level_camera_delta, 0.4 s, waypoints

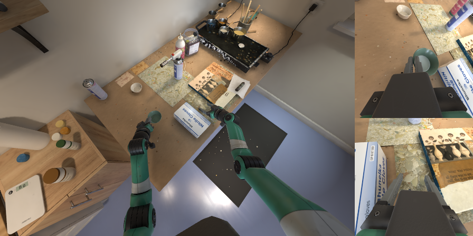R 185 728 367, -39 66 65, 86 0 51, 60. L -167 645 242, -5 68 73, 85 -35 38, 5. Base. Camera 755, 0 93 36, 100 0 0

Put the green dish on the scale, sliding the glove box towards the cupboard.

R494500495500499500500 L504496486502501500495 B500500500
